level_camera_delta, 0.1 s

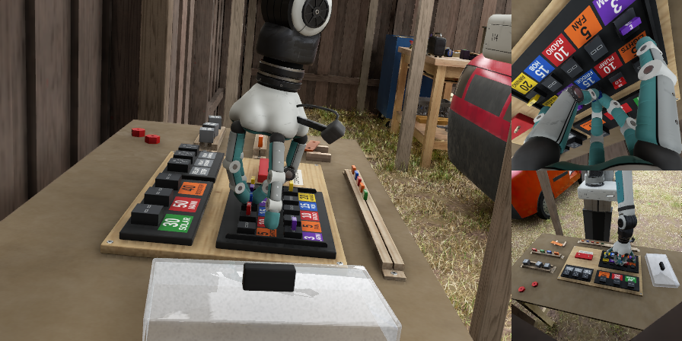R 15 245 784, -14 99 0, -99 -14 4, 2, tips 0 -7 145, 89 -29 145, 6 8 146, -5 8 147, -89 -29 145. Base. Camera 1153, 2 26 96, 100 -8 0

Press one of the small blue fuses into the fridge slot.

R502512501500500500506t500520486i500500500m489484488r512480484l500500500
